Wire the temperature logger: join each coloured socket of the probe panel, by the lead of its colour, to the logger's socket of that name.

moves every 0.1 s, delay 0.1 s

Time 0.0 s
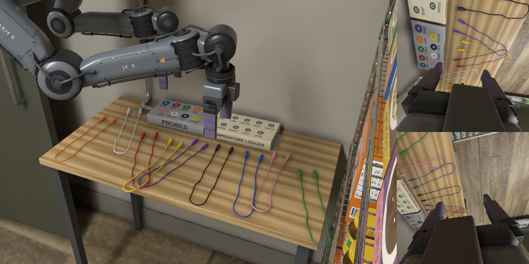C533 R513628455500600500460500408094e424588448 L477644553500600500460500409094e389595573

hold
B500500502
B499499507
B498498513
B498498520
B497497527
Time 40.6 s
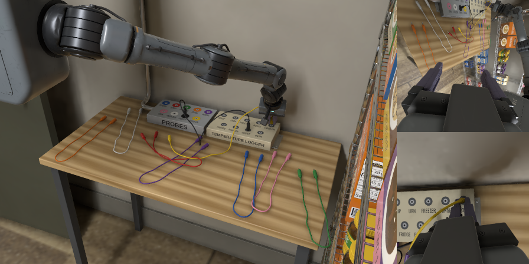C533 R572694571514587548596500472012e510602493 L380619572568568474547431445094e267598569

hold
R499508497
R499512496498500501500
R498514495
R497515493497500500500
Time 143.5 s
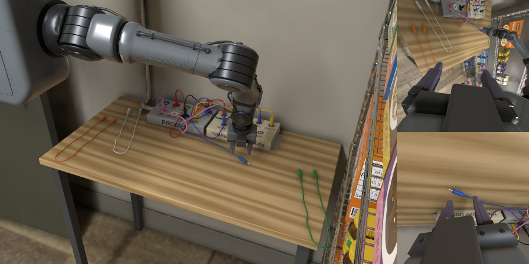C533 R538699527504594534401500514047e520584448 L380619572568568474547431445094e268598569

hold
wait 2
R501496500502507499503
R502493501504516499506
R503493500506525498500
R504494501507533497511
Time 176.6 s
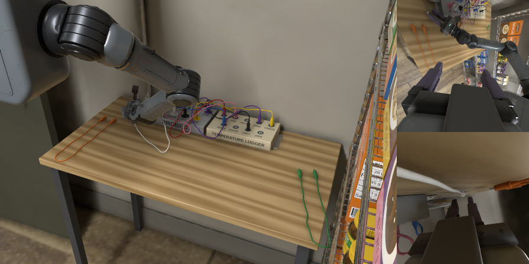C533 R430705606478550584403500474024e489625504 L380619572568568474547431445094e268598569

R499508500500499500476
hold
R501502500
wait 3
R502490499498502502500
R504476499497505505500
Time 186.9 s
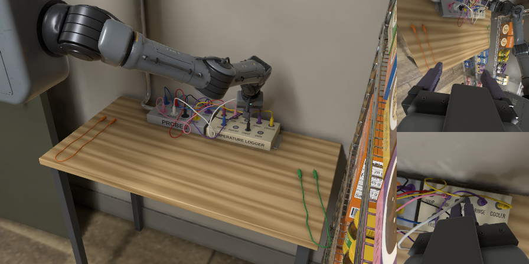C533 R549692580503587549600500493011e510608486 L380619572568568474547431445094e268598569

hold
hold
R501502500
R501503500
R500504500
R500505500
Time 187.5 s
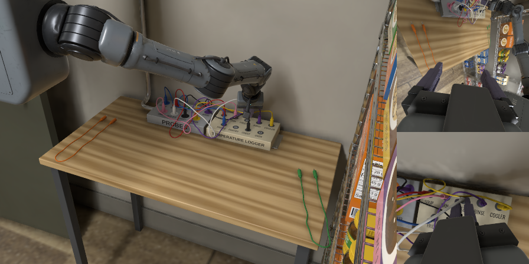C533 R549692581503587549600500493011e510608486 L380619572568568474547431445094e268598569

R500506499
R499505499499500500500
R500504499
hold
hold
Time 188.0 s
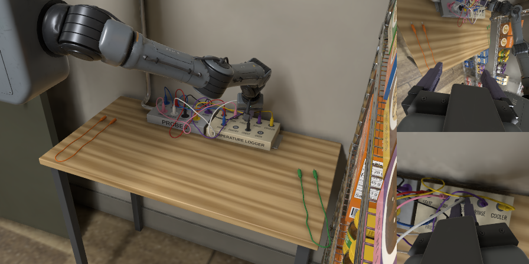C533 R549694580503587549600500493011e509608487 L380619572568568474547431445094e268598569

R500507497499500500500
R499512496498500500500
R499514495
R499515494497500500500
R499516493
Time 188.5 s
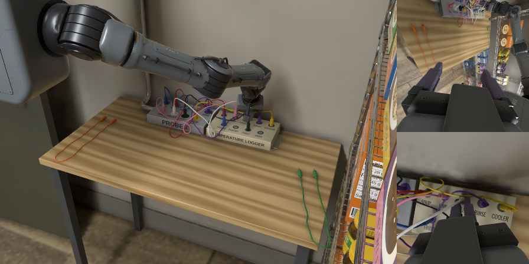C533 R549697580502587549600501493012e508609489 L380619572568568474547431445094e268598568

R499514492496501499500
R499515492
R499514492
R499510494497500500500
R499506497498500500500
R500503498499501500500
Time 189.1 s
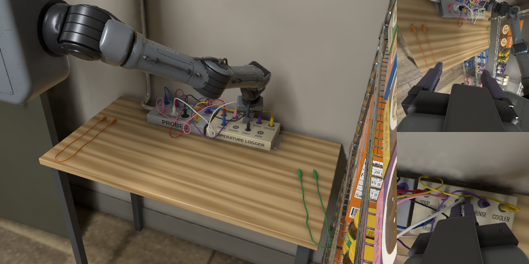C533 R549697580503587549600501493011e508609488 L380619573568568474547431445094e268598569

R500501500
R500500500
R500500500500500500500
hold
hold
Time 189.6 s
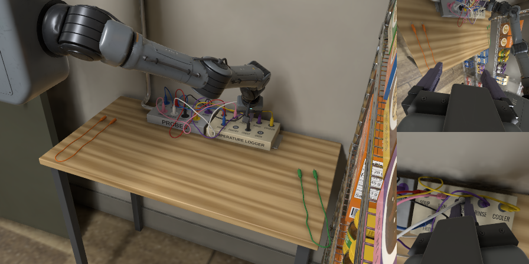C533 R549697580503587549600501493011e508609489 L380619572568568474547431445094e268598569

R500500500500500500515
hold
hold
hold
hold
hold
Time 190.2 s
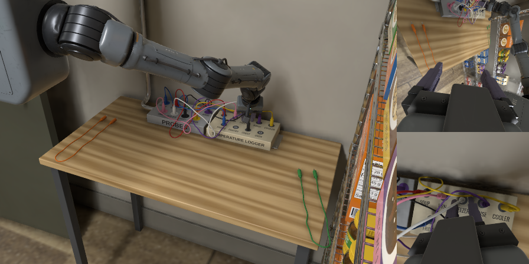C533 R549697580503587549600501493026e508609489 L380619572568568474547431445094e268598569

R500495497
R499485491
R500474484
R500464479
R499457476500498499500
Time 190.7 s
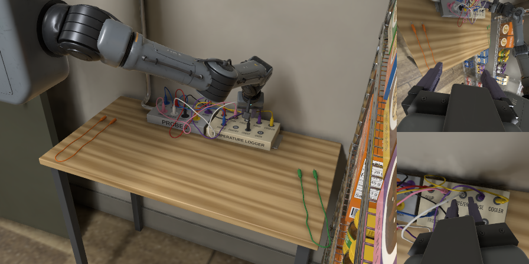C533 R549686574503587549600500493026e513606477 L380619572568568474547431445094e268598569

R499453473501495497500
R502455470502486491500
R506461468504474482500
R512470465505467477500
R517480461504466474500
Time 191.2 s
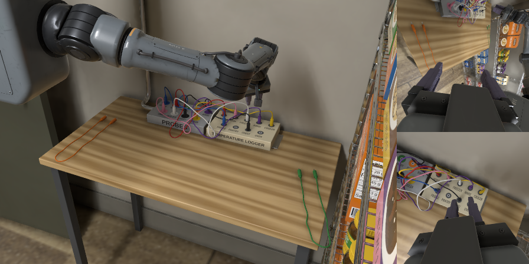C533 R552664557506583555593475526026e519590452 L380619572568568474547431445094e268598569

R521489460504466472505
R523496459504467472500
R523501459503468471512
R523503460502469469500
R523507462502471468515
